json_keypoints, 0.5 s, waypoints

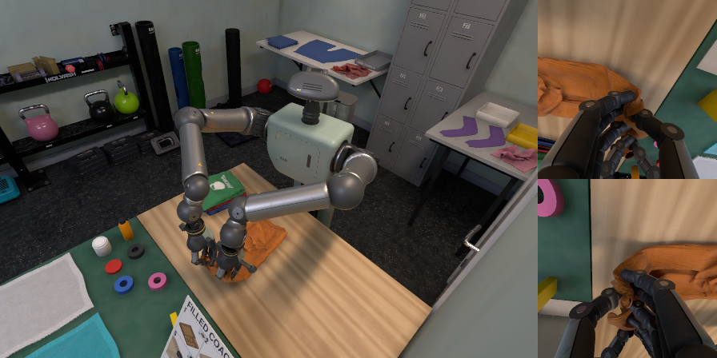R 605 -48 904, -1 15 -99, -100 -5 0, 2, tips 0 -12 145, 23 0 145, 0 8 148, -23 -3 145. L 595 41 905, 0 -17 -99, 100 3 0, 1, tips 0 10 145, 23 1 144, 0 -9 149, -23 3 145. Base. Camera 983 467 1824, -62 -43 -66, -60 80 3
{"right": {"points": [606.0, -66.3, 1022.2, 615.6, -47.2, 903.6, 594.0, -48.2, 903.7], "thumb": [0.0, -11.5, 145.0], "index": [23.0, -0.1, 145.1], "middle": [0.0, 7.9, 148.3], "ring": [-23.0, -3.2, 145.3]}, "left": {"points": [594.2, 61.3, 1023.1, 605.4, 41.4, 904.8, 584.1, 40.8, 904.9], "thumb": [0.0, 10.5, 145.1], "index": [23.0, 0.9, 143.8], "middle": [0.0, -8.6, 148.7], "ring": [-23.0, 3.4, 144.6]}, "base": [0.0, 0.0, 0.000]}

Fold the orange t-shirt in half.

{"right": {"points": [554.2, -67.0, 1050.5, 575.4, -46.9, 933.7, 555.5, -47.6, 931.7], "thumb": [0.0, -3.9, 141.9], "index": [23.0, -0.6, 144.7], "middle": [0.0, -1.2, 144.8], "ring": [-23.0, -4.0, 145.0]}, "left": {"points": [541.9, 60.6, 1051.7, 565.0, 41.0, 935.2, 545.1, 40.3, 933.1], "thumb": [0.0, -4.3, 138.2], "index": [23.0, 2.1, 143.3], "middle": [0.0, 6.3, 142.5], "ring": [-23.0, 6.6, 142.9]}, "base": [0.1, 0.0, 0.000]}
